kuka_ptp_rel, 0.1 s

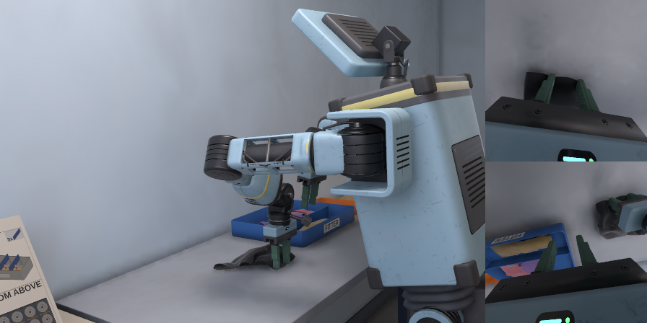R joints 104 41 -95 127 -104 85 -93, 383 -145 162, 19 0 -98, 0 100 0, 39. L joints 101 13 -118 101 -98 62 -91, 381 26 15, 0 -1 -100, 2 100 -1, 42. Torso joints 497. Base. Camera -451 1272 534, 60 -78 -14, -79 -60 -5

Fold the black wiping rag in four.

L: PTP_REL {A1 -0.23, A2 -0.10, A3 -0.10, A4 -0.24, A5 -0.15, A6 -0.12, A7 -0.04}
